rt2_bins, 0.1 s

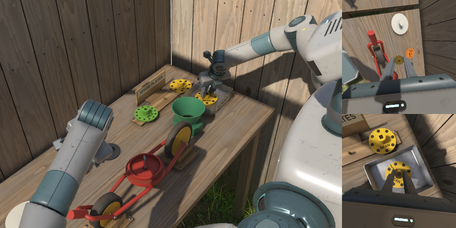R 637 -667 30, 32 -24 -92, -60 -80 0, 29. L 649 84 273, 41 -10 -91, 89 -19 42, 31. Base. Camera 44 583 1087, 40 -64 -65, -85 -53 0

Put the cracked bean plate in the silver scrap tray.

0 128 128 128 128 128 128 154 128 128 128 128 128 128 255 128 128 128
